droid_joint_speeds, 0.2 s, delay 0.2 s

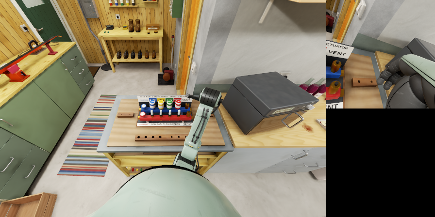R joints 19 27 123 -7 -111 6, 602 -183 1119, 3 -1 -100, 87 -49 3, 70, tips 19 12 148, 31 100 150, 8 100 150, -13 49 80. Torso joints 703. Base. Head 7 49. Camera 107 9 1681, 65 8 -75, 12 -99 0

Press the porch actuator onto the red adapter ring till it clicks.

[0.06, 0.01, 0.02, 0.04, -0.04, -0.05, 0.40, 0.000, 0.000, 0.000, 0.000, 0.000, 0.000, 0.000, 0.000, 0.000, 0.000, 0.000, 0.000, 0.000, 0.000, 0.000, 0.00, 0.00, 0.00]
